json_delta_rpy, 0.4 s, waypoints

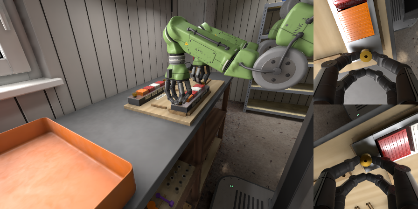R 401 -153 928, 0 0 -100, 40 92 0, 18, tips 19 -17 146, 18 17 146, -18 6 142, -18 -5 142. L 393 162 927, -1 0 -100, -95 30 0, 18, tips 19 17 146, 18 -17 146, -18 -5 142, -18 6 142. Base. Camera 156 652 1152, 52 -75 -40, -83 -55 -6

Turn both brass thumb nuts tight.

{"right": {"position": {"x": -12.3, "y": -10.3, "z": 0.4}, "rotation": {"roll": 0.0, "pitch": 0.1, "yaw": -53.7}, "grip": 0.03, "thumb": {"thumb_x": 0.1, "thumb_y": 13.2, "thumb_z": -5.8}, "index": {"index_x": 0.0, "index_y": -20.5, "index_z": -9.0}, "middle": {"middle_x": 0.0, "middle_y": -8.0, "middle_z": -3.0}, "ring": {"ring_x": 0.0, "ring_y": 7.6, "ring_z": -3.5}}, "left": {"position": {"x": 12.0, "y": -11.5, "z": 0.4}, "rotation": {"roll": -0.1, "pitch": -0.2, "yaw": -53.7}, "grip": 0.02, "thumb": {"thumb_x": -0.2, "thumb_y": -14.5, "thumb_z": -5.7}, "index": {"index_x": 0.0, "index_y": 20.6, "index_z": -8.7}, "middle": {"middle_x": 0.0, "middle_y": 8.8, "middle_z": -3.8}, "ring": {"ring_x": 0.0, "ring_y": -9.1, "ring_z": -4.5}}, "base": {"forward": 0.0, "left": 0.1, "turn_left": 0.0}}
